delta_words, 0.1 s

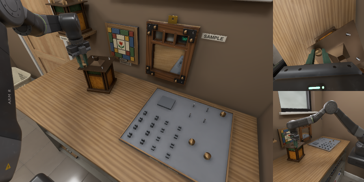R -312 405 704, 0 100 0, 65 0 76, 24. Base. Camera 596, -2 66 75, 100 3 0

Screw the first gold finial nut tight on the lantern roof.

R right 1 down 1 near 1 cw 28 close 24 B500500500
